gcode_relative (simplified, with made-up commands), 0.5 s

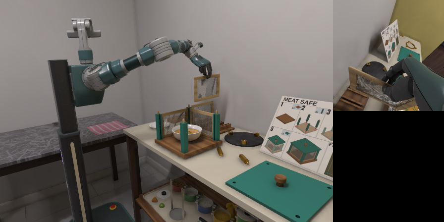R 663 -319 362, 31 -2 -95, -1 -100 1, 1, tips 15 37 124, 24 53 125, 6 53 126, -10 42 56, -22 41 51. Base. Camera -255 -1238 476, 54 81 -24, 82 -56 -5

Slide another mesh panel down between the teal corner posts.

G91 G1 X-93.1 Y-72.7 Z14.0 A-1.0 B-0.2 C-0.2 S0.4
